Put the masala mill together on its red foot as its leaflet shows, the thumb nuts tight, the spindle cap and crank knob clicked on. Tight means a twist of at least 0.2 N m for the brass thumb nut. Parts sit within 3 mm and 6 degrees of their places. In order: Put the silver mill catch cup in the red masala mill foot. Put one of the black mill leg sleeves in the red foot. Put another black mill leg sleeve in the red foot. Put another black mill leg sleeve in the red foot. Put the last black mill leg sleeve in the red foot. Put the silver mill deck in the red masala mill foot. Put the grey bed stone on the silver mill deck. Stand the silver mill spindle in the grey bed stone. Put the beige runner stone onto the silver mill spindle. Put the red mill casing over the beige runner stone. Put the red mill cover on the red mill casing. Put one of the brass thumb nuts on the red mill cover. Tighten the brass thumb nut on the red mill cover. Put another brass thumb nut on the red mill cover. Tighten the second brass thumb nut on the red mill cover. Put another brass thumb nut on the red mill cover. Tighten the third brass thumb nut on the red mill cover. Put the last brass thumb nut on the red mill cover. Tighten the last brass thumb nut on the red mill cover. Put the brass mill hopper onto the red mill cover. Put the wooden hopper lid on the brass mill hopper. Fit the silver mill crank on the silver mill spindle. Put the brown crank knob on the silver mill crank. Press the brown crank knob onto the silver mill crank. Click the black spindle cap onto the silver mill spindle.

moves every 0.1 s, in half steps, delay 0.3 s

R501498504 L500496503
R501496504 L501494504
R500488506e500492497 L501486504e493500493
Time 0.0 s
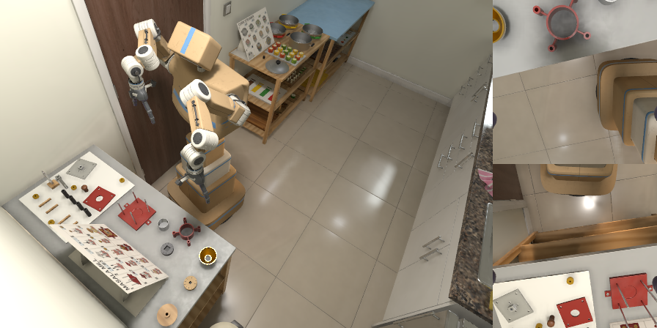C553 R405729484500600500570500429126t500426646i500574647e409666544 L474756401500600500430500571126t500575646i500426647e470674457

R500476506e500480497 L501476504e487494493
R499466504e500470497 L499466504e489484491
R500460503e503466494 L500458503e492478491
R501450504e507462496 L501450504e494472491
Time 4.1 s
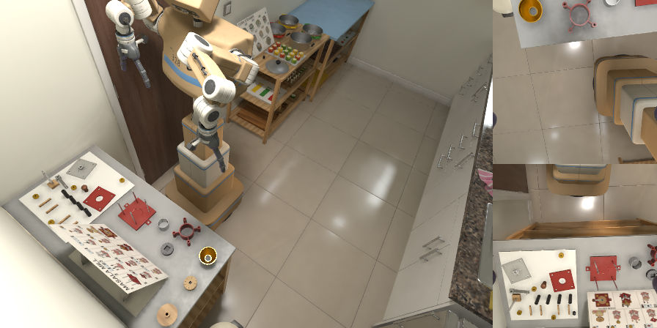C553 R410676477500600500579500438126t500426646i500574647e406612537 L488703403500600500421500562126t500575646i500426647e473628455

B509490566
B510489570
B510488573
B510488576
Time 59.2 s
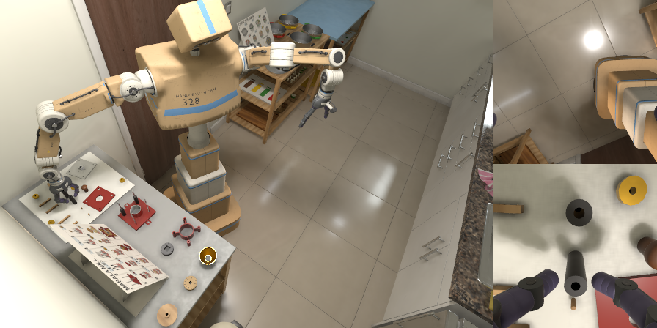C553 R319812414500600500557500582025t500480646i500521647e344692431 L601715478500600500414500450126t500575646i500426647e549641483

Rt500502499i500497499
Rt500505497i500492496
R501498504t500508496i500487494
hold
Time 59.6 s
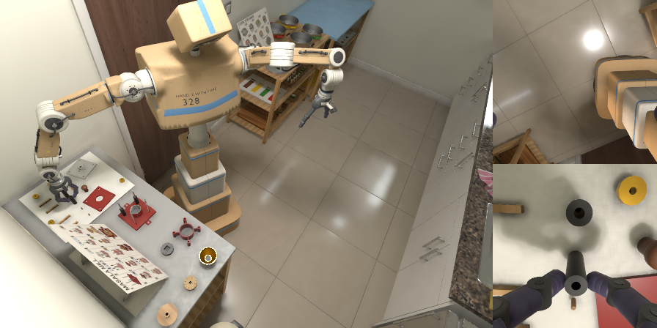C553 R319812414500600500557500582015t500485647i500516648e343692431 L601715478500600500414500450126t500575646i500426647e549641483

hold
Rt500505498i500492497
Rt500504499i500495499
hold
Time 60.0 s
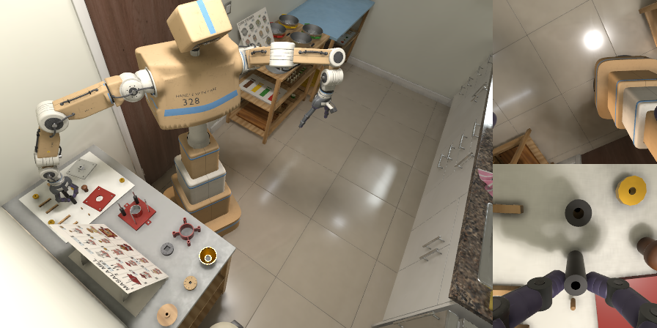C553 R319812414500600500557500582012t500486646i500515646e343692431 L601715478500600500414500450126t500575646i500426647e549641483

Ri500494498
R500494503
R500484503
R501472501
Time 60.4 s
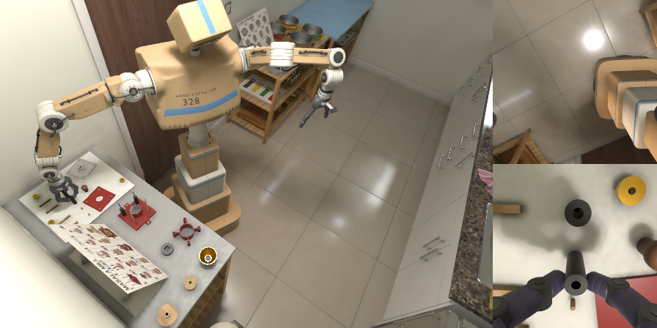C553 R320812414500600500557500582013t500485646i500515647e343692431 L601715478500600500414500450126t500575646i500426647e549641483

R503468503
R500472503
R500482503
hold
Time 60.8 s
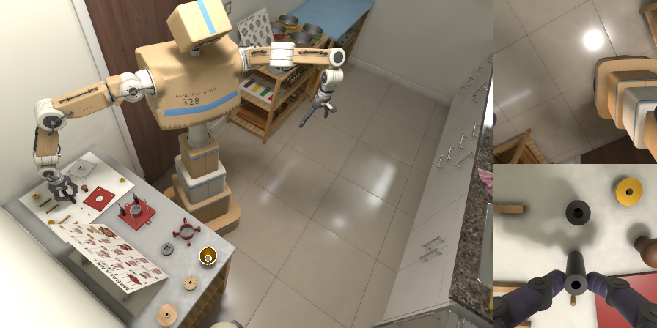C553 R319809414500600500557500582013t500485646i500515647e343689432 L601715478500600500414500450126t500575646i500426647e549641483

hold
hold
R500494503
R500486503e500490500 L501488504e500490500
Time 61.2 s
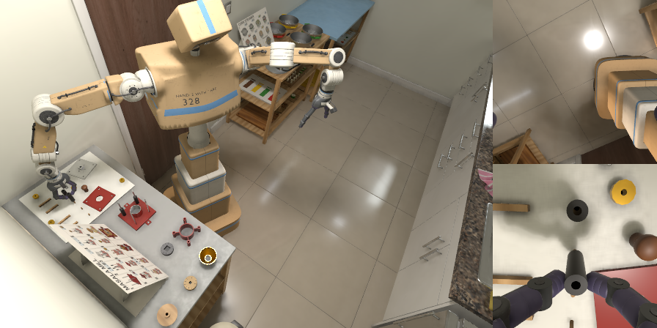C553 R319806414500600500557500582013t500485646i500515647e342685432 L601715478500600500414500450126t500575646i500426647e549641483

R501470501e501476499 L501472504e500474500
R500456503e501462496 L501458504e500462500
R501450504e501456496 L501452504e500456500
R501454504e503458497 L500454503e500456500
R501464501e503470497 L500466503e500466497
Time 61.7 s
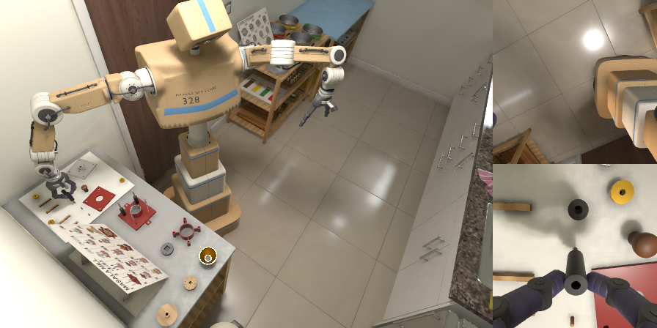C553 R319803414500600500557500582013t500485646i500515647e342682432 L601712478500600500414500450126t500575646i500426647e549638484

L501484504e500484497
L501496504
hold
R500494503
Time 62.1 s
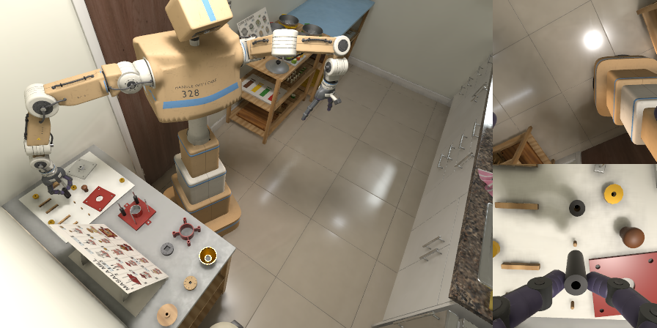C553 R319794414500600500557500582013t500485646i500515647e342673432 L601703478500600500414500450126t500575646i500426647e549629483

hold
R503494503
R520490497
R541486491
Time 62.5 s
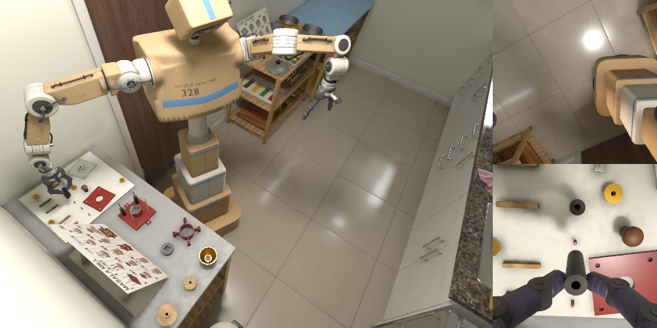C553 R319794414500600500557500582013t500485646i500515647e343673432 L601703478500600500414500450126t500575646i500426647e549629483

R562482484
R582476478
R591474476
R594472476
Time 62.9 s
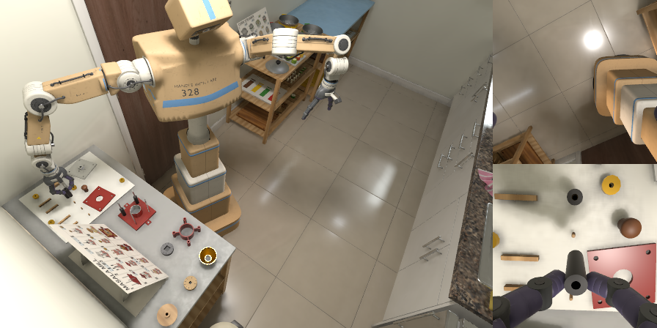C553 R324792412500600500557500582013t500485646i500515647e343671431 L601703478500600500414500450126t500575646i500426647e549629483

R595472474
R592474474t500505498i500492497
R592474474t500504498i500494498
R595474474i500493498
